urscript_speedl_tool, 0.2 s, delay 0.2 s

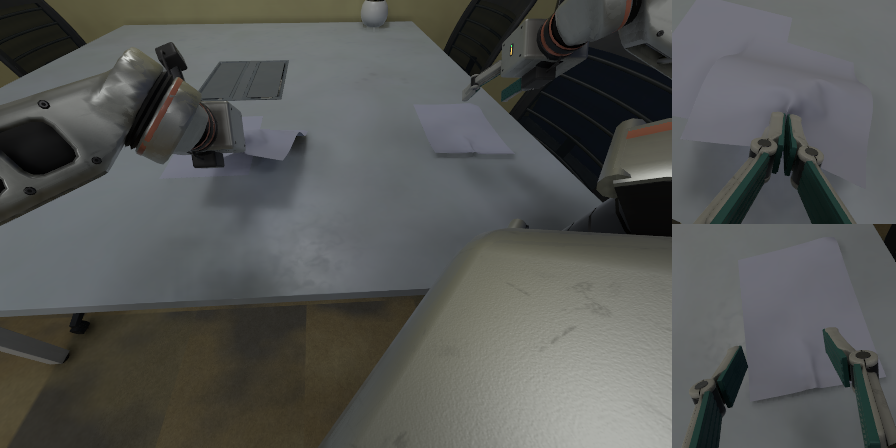R 338 237 585, 1 72 69, 100 0 -2, 76. L -196 273 444, -7 61 79, 100 0 9, 1. Camera 388, 0 76 65, 100 0 0

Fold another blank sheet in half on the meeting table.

speedl(in_tool([0.000, 0.000, 0.000, 0.00, 0.00, 0.00]), a=5) # right
rq_move(120) # right
speedl(in_tool([0.096, 0.005, -0.158, 0.00, 0.00, 0.00]), a=5) # left
rq_move(255) # left
